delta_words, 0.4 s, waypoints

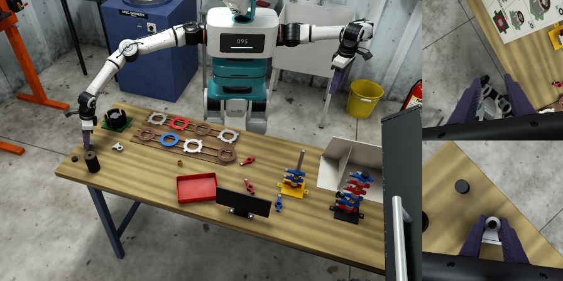R -610 1159 1158, -24 97 -9, -33 0 94, 29. L 534 848 1184, 0 100 0, -64 0 -77, 45. Base. Camera 1186, 0 70 71, 100 0 0

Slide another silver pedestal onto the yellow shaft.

R right 101 up 95 near 39 ccw 1 close 29 L right 0 B500500500
